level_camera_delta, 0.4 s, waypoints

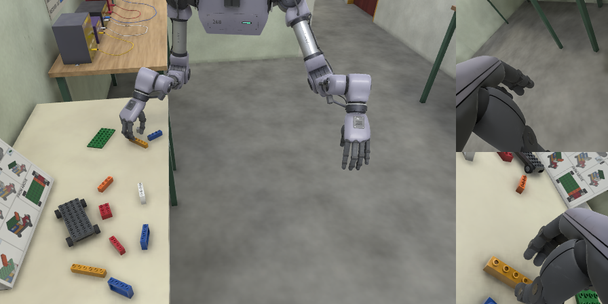R -364 798 1115, -2 100 -4, -57 -4 -82, 32, tips 15 23 124, 23 70 126, 5 70 125, -11 40 66, -27 38 59. L 380 712 878, 0 100 0, 12 0 99, 96, tips 15 12 123, 26 -105 124, 5 -106 125, -16 -106 122, -40 -102 103. Base. Camera 846, 0 62 78, 100 0 0

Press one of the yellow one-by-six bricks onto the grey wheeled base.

R500526501500500500489t500505500i499492499m500495500r500500500l500500500 L500500500
